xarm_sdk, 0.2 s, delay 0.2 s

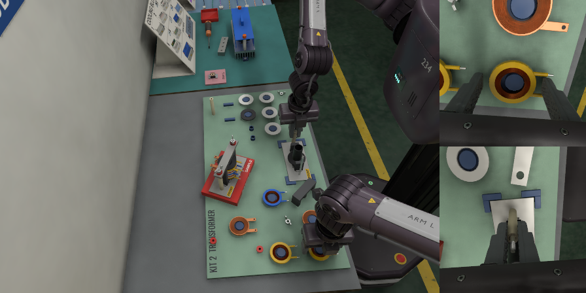R 386 -53 870, 0 0 -100, -100 -1 0, 12. L 380 303 815, 0 0 -100, -100 -1 0, 72. Base. Camera 587 587 1659, 4 -61 -79, -100 4 -9
right.set_servo_cartesian([385.6, -53.4, 870.1, -179.9, -0.2, -89.6])
right.set_gripper_position(91)
left.set_servo_cartesian([380.0, 303.3, 815.0, -179.9, 0.0, -89.5])
left.set_gripper_position(558)
base.move(0.0, 0.0, 0.0)

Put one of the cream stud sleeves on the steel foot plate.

right.set_servo_cartesian([385.6, -54.2, 868.6, -180.0, -0.2, -89.6])
right.set_gripper_position(191)
left.set_servo_cartesian([380.5, 303.2, 814.1, -179.9, 0.0, -89.5])
left.set_gripper_position(373)
